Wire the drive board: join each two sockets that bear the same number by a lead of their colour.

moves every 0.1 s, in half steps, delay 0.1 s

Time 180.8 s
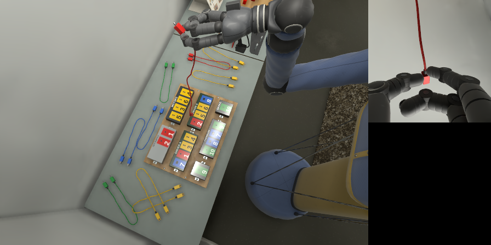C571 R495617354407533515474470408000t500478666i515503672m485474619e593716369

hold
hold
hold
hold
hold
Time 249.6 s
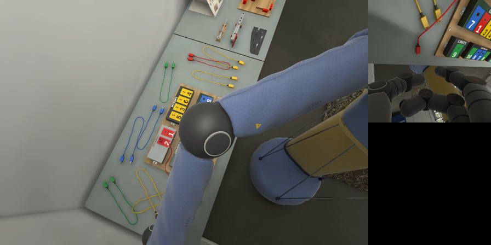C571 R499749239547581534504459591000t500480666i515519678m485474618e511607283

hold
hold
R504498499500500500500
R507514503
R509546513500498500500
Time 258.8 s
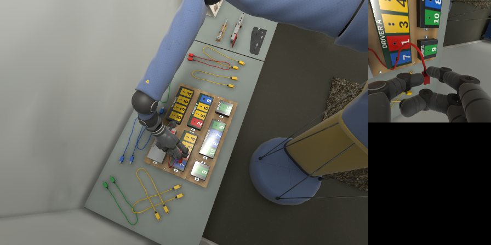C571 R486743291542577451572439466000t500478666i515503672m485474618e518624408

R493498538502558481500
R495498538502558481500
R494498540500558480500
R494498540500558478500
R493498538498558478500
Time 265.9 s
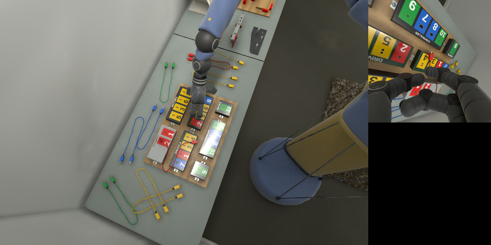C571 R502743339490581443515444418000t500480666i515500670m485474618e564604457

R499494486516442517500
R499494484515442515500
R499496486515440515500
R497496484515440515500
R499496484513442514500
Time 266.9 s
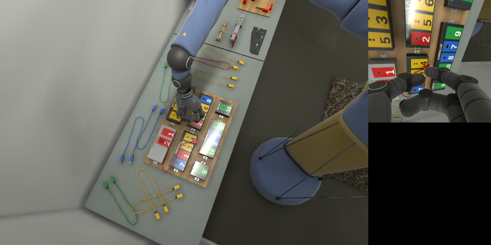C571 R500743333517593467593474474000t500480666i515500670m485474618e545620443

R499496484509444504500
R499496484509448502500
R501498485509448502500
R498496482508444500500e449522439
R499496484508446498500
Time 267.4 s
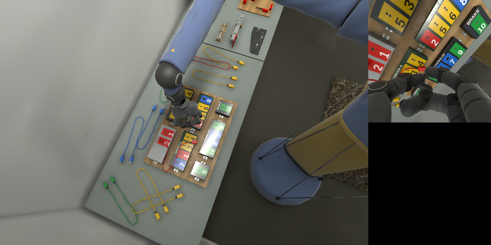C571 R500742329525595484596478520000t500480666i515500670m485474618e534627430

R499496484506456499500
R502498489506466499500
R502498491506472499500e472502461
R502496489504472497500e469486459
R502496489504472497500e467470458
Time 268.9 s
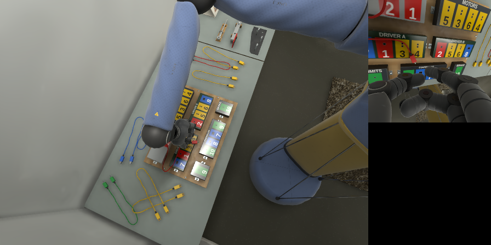C571 R498742319536589528522463590000t500480666i515500670m485474618e505609381

R497484466503454477500e473464369
R498484472502468481500e484476401
R501488485500484492500e493488444
hold
R503496504500500500500
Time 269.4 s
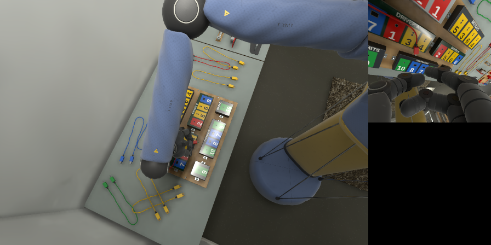C571 R497738313539582543484460590000t500480666i515500670m485474618e500600354

hold
hold
hold
hold
R508498498
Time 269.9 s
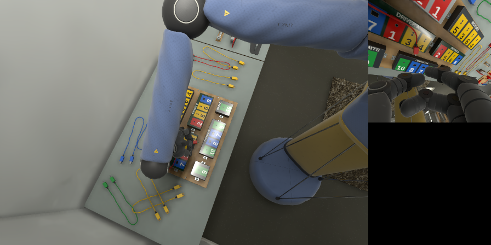C571 R496738313539582543484460590000t500480666i515500670m485474618e500600353

hold
hold
hold
hold
Ri500509504
hold
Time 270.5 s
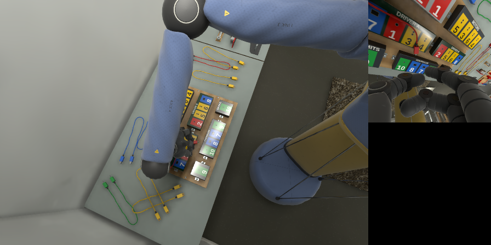C571 R497739313539582543484460590000t500480666i515500670m485474618e500600354

Ri500509504
Ri500509504
Ri500509503
Ri500509503
hold
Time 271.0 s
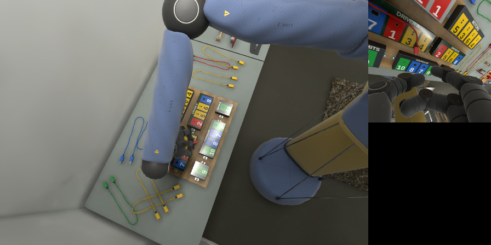C571 R497739313539582543484460590000t500480666i515512676m485474618e500600354

hold
hold
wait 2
R502496502
hold
hold
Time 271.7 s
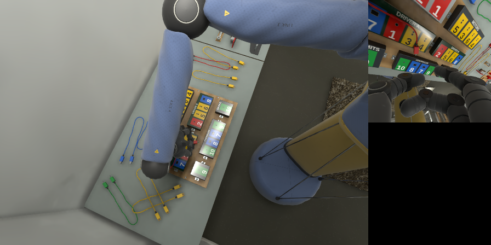C571 R497738313539582543484460590000t500480666i515518678m485474618e500600354

R504496499
hold
R504502499
R505530503e496506472
R506562509e494516462
R506580509
R506582509500500502500
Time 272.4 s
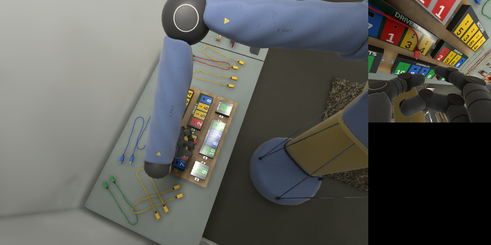C571 R497747315539581543484460590000t500480666i515518678m485474618e500600350

R505574505e495562487
R505560503e496556491
R504542501
R504530499
R504516499
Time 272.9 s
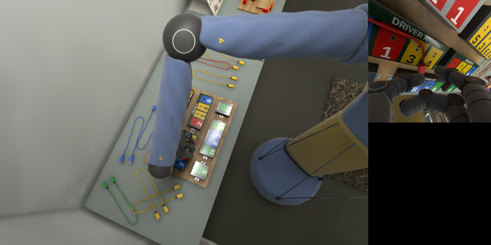C571 R498764316539581544484459590000t500480666i515518678m485474618e499613346

hold
hold
hold
R506506499
R510514498
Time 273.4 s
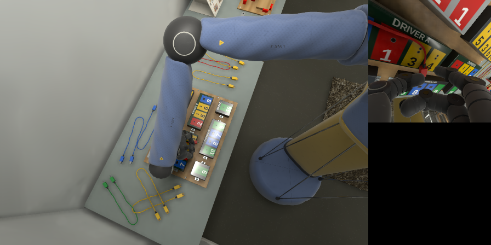C571 R498766316538582543484460590000t500480666i515518678m485474618e499615346

R512518498
R510516500
R506512501
R503506504498500500500
R503502504
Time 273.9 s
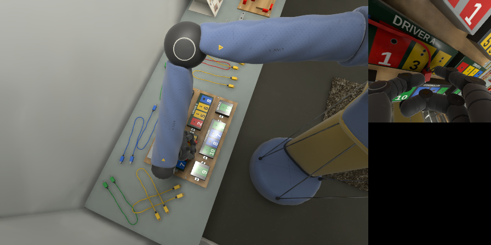C571 R499770316538582543484460590000t500480666i515518678m485474618e499618345

R503500505
hold
hold
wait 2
R504500499
hold
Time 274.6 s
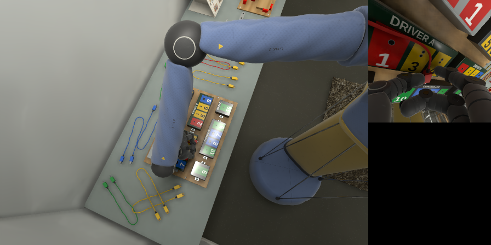C571 R499771316538582543484460590000t500480666i515518678m485474618e499618346

R502502500
R502502500i500501500
Ri500501501
hold
hold
R502498502i500500501
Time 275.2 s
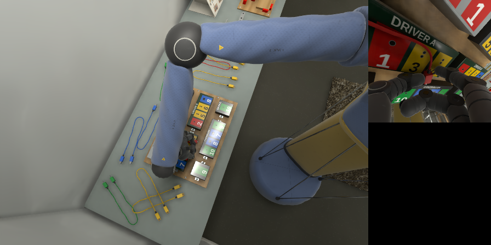C571 R499771316538582543484460590000t500480666i515519678m485474618e499619345

R502496502
R504496501
R504496501i500500501
hold
hold
Ri500491497
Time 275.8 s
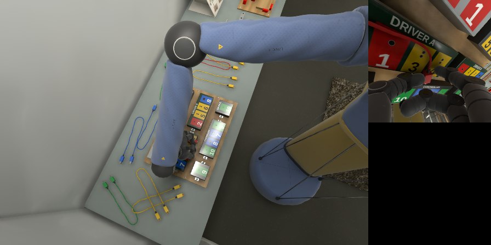C571 R499771316538582543484460590000t500480666i515519679m485474618e499618346

hold
hold
hold
hold
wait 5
R504496499
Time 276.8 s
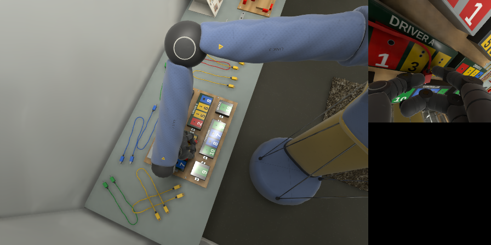C571 R499771316538582543484460590000t500480666i515514677m485474618e499618346

hold
hold
Ri500497499
Rt500500499
Ri500491496
Rt500499499
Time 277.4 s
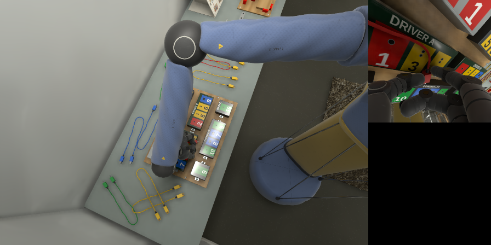C571 R499771316538582543484460590000t500479666i515511677m485474618e499618346

Rt500499499
Rt500500499
Rt500502498
Rt500504498
Rt500506498
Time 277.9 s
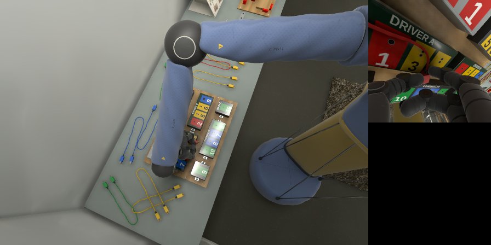C571 R499771316538582543484460590000t500478665i515506674m485474618e499618346

Rt500507498
Rt500507498
Rt500506499
Rt500501501
Rt500496503
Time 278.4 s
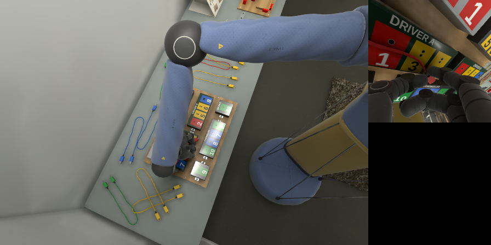C571 R499771316538582543484460590000t500486663i515505674m485474618e499618346

Rt500491504
Rt500491503
Rt500495501
Rt500500501
Rt500502500
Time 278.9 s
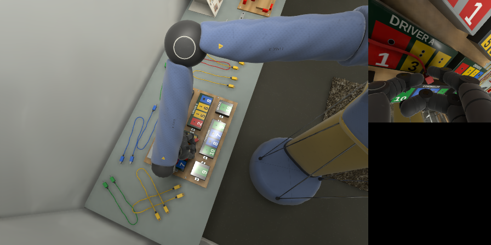C571 R499771316538582543484460590000t500477667i515505673m485474618e499618346

hold
hold
hold
hold
Ri500506501
hold
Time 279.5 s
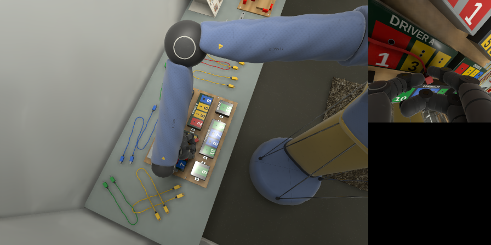C571 R499771316538582543484460590000t500479667i515505673m485474618e499618346

Ri500506502
Ri500508503
Ri500509503
hold
hold
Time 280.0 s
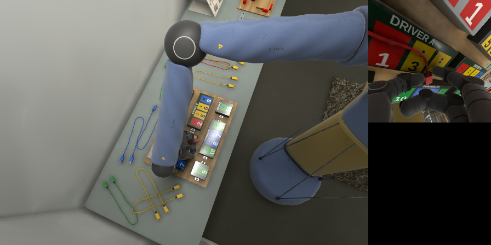C571 R499771316538582543484460590000t500479667i515515677m485474618e499618346

Ri500502501
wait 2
R504486497500488500500
R505474497502474500500
R507468496502468500500
R508470498502470500500
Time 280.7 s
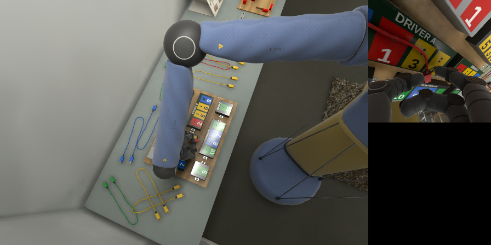C571 R499769316535582546476460589000t500479667i515519678m485474618e499616344

R506480501502482500500
hold
hold
hold
R504508499502498502500
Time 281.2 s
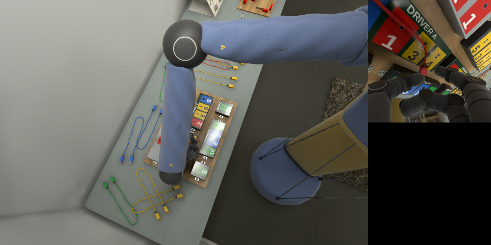C571 R500765317528581551464460584000t500479667i515519678m485474618e499613341

R505516497
R509520496502498502500
R508516498
R507512503
R503508505
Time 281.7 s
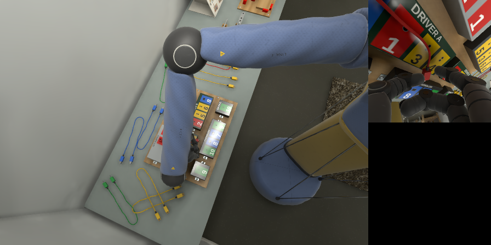C571 R500769316527580553463458583000t500479667i515519678m485474618e499616338

R503504504
R503500504
hold
R502496500
hold
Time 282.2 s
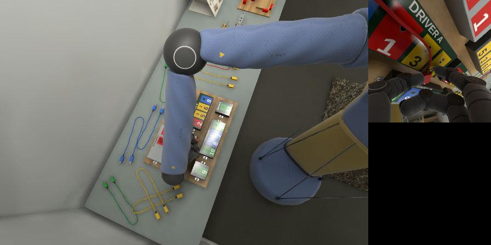C571 R501771317527581553463458583000t500479667i515519678m485474618e499617339

hold
R502498502
R503500504
hold
hold
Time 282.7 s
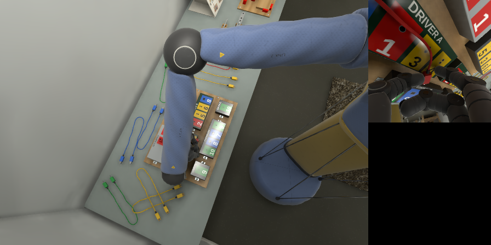C571 R500771318527581553463458583000t500479667i515519678m485474618e499617339

Rt500501499
hold
Ri500495500
Ri500491497
Rt500500501i500491497
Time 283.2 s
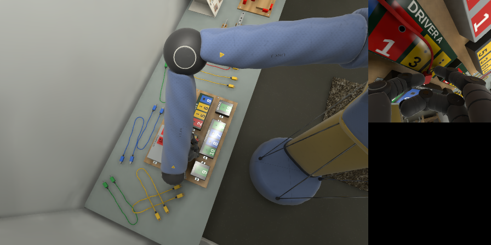C571 R500771318527581553463458583000t500480666i515517678m485474618e499617339

Ri500491497
Ri500491496
Ri500491496
hold
Rt500500499
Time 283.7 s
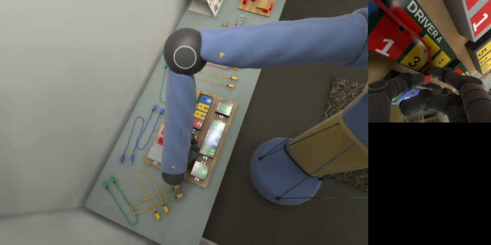C571 R500771318527581553463458583000t500479667i515509674m485474618e499617339

Rt500498499
Rt500497499
hold
Rt500500499
Rt500502499
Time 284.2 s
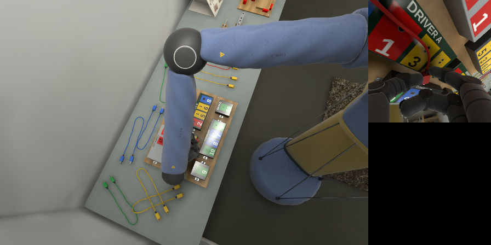C571 R500771318527581553463458583000t500477666i515507674m485474618e499617339

R502496500t500503500
R502488500e498494492
R504478499t500504500i500496498
R504464499t500505499i500495498
R504454501t500506497i500494497
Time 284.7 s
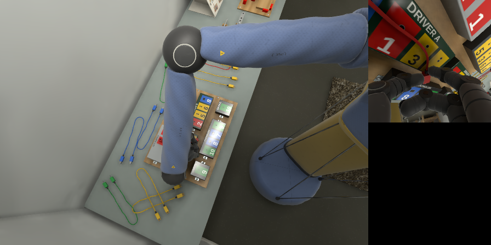C571 R500769318527581553463458583000t500479667i515506673m485474618e499615338

R502448500t500505498
R504452499
R502468500t500503498
Rt500500499i500496498
Rt500497501i500498499
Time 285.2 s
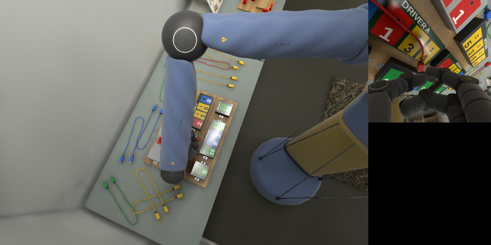C571 R500759318527581553463458583000t500483665i515501671m485474618e499608343

R504498499
Rt500497502
hold
hold
hold
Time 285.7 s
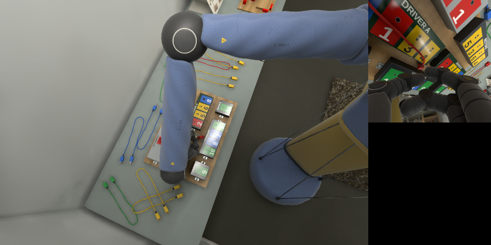C571 R500759318527581553463458583000t500480666i515500670m485474618e499608343

hold
R500468498501516514500
R498442498499532527500
R489434498497542533500
R484446501497546533500
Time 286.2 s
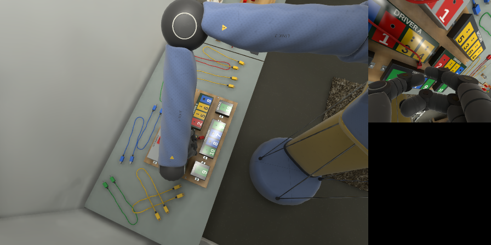C571 R499752317524584548481455587000t500480666i515500670m485474618e500604349

R474458495496548531500e512476557
R470466492496548529500e511486555
R465476491494548530500e511494555
R464482493493550528500
R464488493493550526500
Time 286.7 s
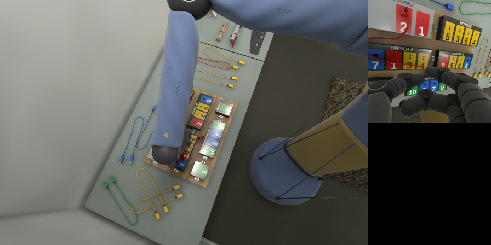C571 R491743315517592535531461587000t500480666i515500670m485474618e502598366

R464490493491552526500
R464492493491552524500
R464494493490552522500
R462494492488552521500
R461490490488552519500e515508544
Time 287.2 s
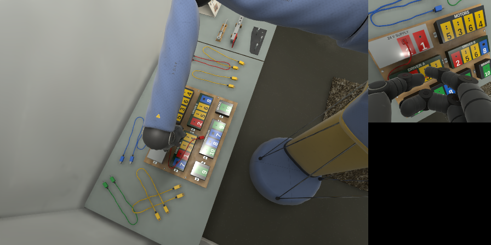C571 R481742313511597521574478563000t500480666i515500670m485474618e506600379

R462486492487552517500e514508540
R459480490487552517500e514512538
R457474490485554515500e517506543
R458470492484550513500
R464464493487538509500
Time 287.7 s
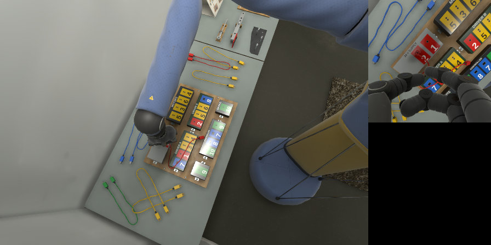C571 R469739310503600506597496523000t500480666i515500670m485474618e509601390

R474462493493526506500
R489476494496512503500
hold
hold
hold
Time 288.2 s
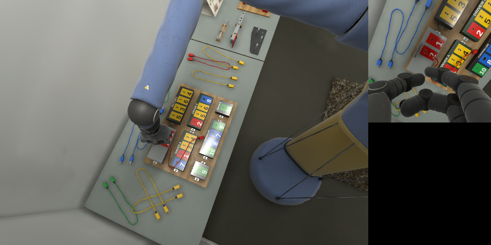C571 R464733308500600500600500507000t500480666i515500670m485474618e511601395

Ri500505503
Ri500509504
hold
Ri500509504
Ri500509504
Ri500509503
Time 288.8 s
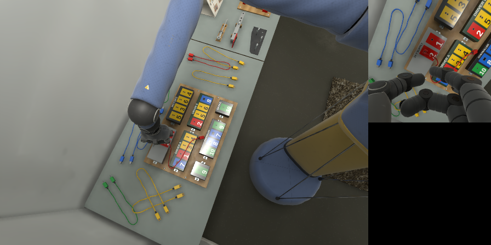C571 R464733309500600500600500507000t500480666i515509675m485474618e511601395

Ri500508502
hold
hold
R508516511500486500500
R514534520500472500500e502526510
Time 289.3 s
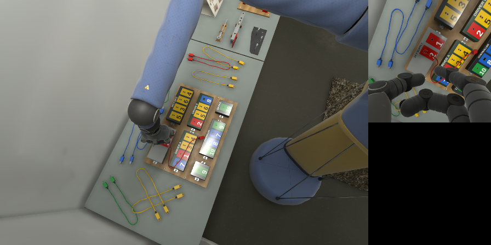C571 R464733309500600500600500508000t500480666i515518678m485474618e511601395

R515542522500464500500e506538517
R511536516500462502500
R511536512500462500500
R507528507500462500500
R509534506500462500500e498526502
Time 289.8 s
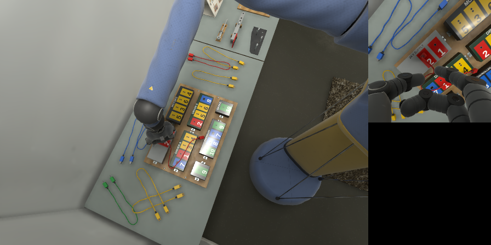C571 R466744313500600500592499539000t500480666i515519678m485474618e512607398

R507536505500462502500e498534502
R507540507500462502500
R507544505498464500500
R505548503498472500500
R503552504500484500500
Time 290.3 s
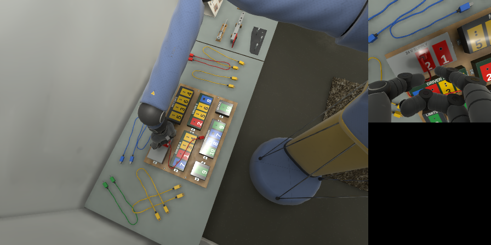C571 R467755315500600500574500568000t500480666i515519678m485474618e512612397

R504546501500492500500
R504532499
R504516499
hold
hold
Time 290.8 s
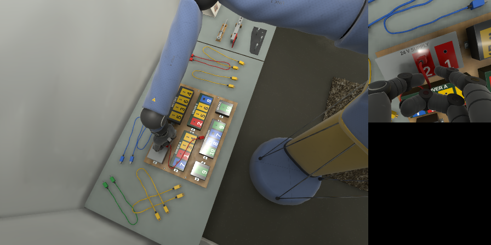C571 R467765315501600500570499572000t500480666i515519678m485474618e510617394

hold
Ri500494499
Ri500491497
Ri500491497
Ri500491496
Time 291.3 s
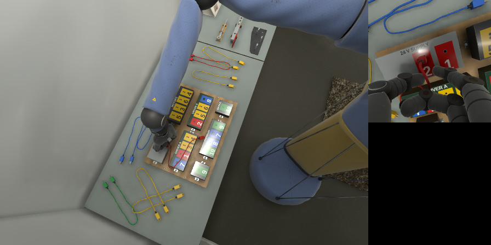C571 R467765315500600500570500572000t500480666i515513676m485474618e510617394

Ri500491496
Ri500491496
Ri500492496
Ri500492495
Ri500492495
